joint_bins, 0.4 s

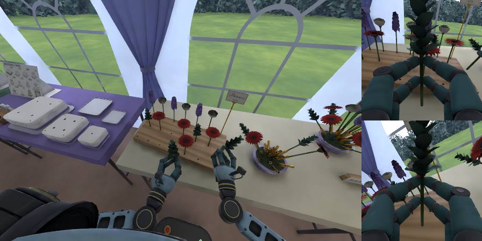R joints 1 39 -60 120 105 58 31, 446 -96 193, 99 12 1, 11 -89 -44, 2, tips 19 -8 131, 19 10 131, -19 10 131, -19 -9 131. L joints -14 45 -63 132 101 65 7, 352 106 185, 99 -10 -11, -10 -99 8, 2, tips 19 9 131, 19 -10 131, -19 -9 131, -19 9 131. Torso joints 740. Base. Camera 129 20 681, 67 17 -72, 24 -97 0

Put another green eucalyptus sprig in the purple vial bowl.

128 129 129 128 128 128 130 0 128 128 128 128 128 128 128 128 128 128 128 128 129 126 128 127 128 128 126 0 128 128 128 128 127 129 128 128 128 128 128 128 128 139 110 113
